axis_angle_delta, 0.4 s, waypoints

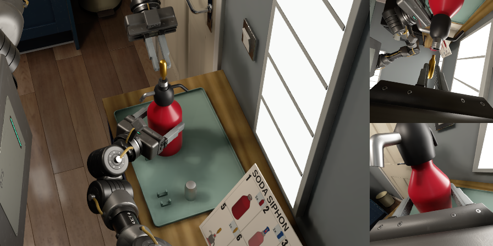R 431 276 884, 66 72 -21, 73 -68 0, 83. L 428 279 1079, 19 -89 -42, 98 21 1, 15. Camera 406 -647 2100, 5 60 -80, 100 -8 0

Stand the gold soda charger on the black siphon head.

right position: 0.0 0.0 0.0; rotation: 0.48 -0.86 -0.18 0.1; gripper: 7.6
left position: -0.1 1.0 0.0; rotation: 0.26 0.91 -0.32 0.1; gripper: 1.3
